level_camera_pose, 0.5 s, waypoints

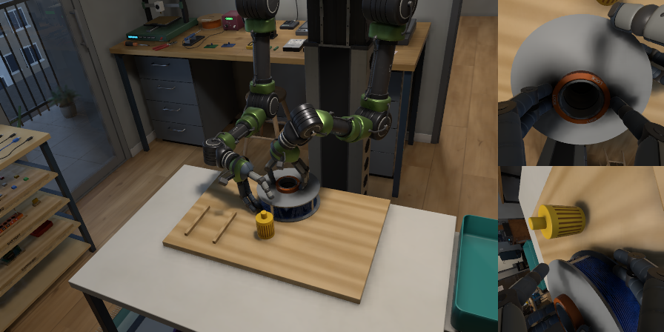R -54 805 987, 49 67 -55, -49 74 46, 87, tips 0 -53 146, 12 52 147, -12 51 146. L 31 780 1037, 1 100 1, -94 1 34, 77, tips 0 48 145, 12 -46 147, -12 -47 147. Base. Camera 1681, -7 56 82, 99 12 0
R487701497549567445451574546087t500500500i500500500m500500500 L508695509501600501406501534077t500500500i500500500m500500500 B500500500

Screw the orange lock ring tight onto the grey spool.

R487703497549567444451574545106m500536490 L508695509500600501404500471067t500497500i500506500m500506500
